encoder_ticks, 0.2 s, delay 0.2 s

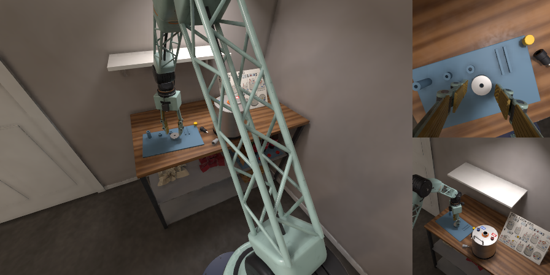R joints -4 38 100 0 42 -144, 810 57 72, -1 0 -100, -52 -85 0, 71. Torso joints 20. Camera 57 176 658, 69 -31 -66, -41 -91 0
2001,2482,3186,2050,2527,406,71,20

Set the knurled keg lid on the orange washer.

2002,2484,3190,2052,2516,402,71,20
